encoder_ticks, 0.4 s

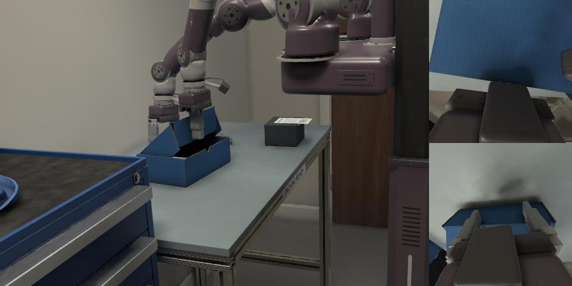R joints -14 85 5 41 11 46 9, 592 -29 845, 1 14 -99, -5 -99 -14, 94. L joints -23 38 44 72 -1 26 21, 437 27 903, -1 1 -100, -4 -100 -1, 0. Torso joints 820. Base. Camera -290 1282 1266, 46 -85 -26, -89 -46 -6
1892,3019,2103,2518,2168,2577,2153,94,1781,2486,2543,2868,2042,2349,2291,0,820,0,0,2048

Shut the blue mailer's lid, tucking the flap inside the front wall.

1892,3020,2103,2517,2167,2579,2152,94,1779,2535,2551,2840,2039,2315,2297,5,820,0,0,2048
